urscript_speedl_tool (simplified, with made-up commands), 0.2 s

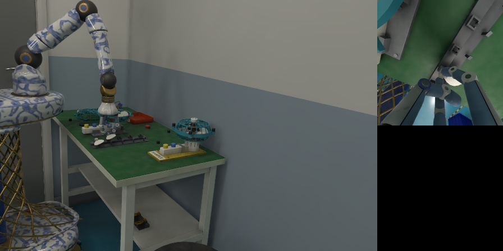R -354 450 1371, 0 100 0, 58 0 -82, 20, tips 0 27 102, 12 5 146, -12 5 146. Base. Camera 509, 2 27 96, 100 -9 0

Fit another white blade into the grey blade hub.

speedl(in_tool([0.017, -0.018, -0.154, 0.00, 0.01, -0.27]), a=5)
rq_move(246)
set_thumb([0.000, 0.000, 0.000])
set_index([0.000, 0.000, 0.000])
set_middle([0.000, 0.000, 0.000])
set_base([0.000, 0.000, 0.00])
